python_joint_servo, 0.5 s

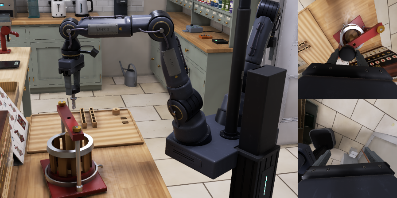R joints 51 -5 -13 90 -10 76 -63, 182 -567 1166, 0 0 -100, 0 -100 0, 110. L joints 3 7 -50 72 -7 88 158, 291 565 1218, 0 0 -100, -51 86 -1, 53. Torso joints 589. Base. Camera -883 1290 1704, 68 -64 -36, -68 -73 3
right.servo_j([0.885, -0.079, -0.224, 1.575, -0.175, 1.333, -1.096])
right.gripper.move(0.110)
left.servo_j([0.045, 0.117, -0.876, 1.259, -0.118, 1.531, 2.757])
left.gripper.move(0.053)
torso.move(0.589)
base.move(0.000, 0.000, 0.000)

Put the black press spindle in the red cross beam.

left.servo_j([0.126, 0.140, -0.926, 1.241, -0.065, 1.519, 2.788])
left.gripper.move(0.043)
